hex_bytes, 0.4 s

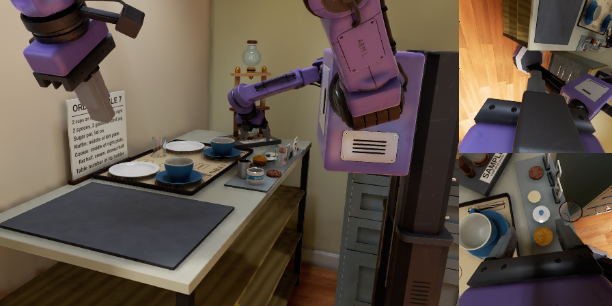R 112 345 1516, 32 77 55, 90 -6 -44, 79. L -172 97 553, 15 85 51, 35 -53 77, 0. Base. Camera 464, 1 26 96, 100 -2 0

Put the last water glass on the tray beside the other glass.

89EAC88A26EB931A02280800800800800800800FF1800800800
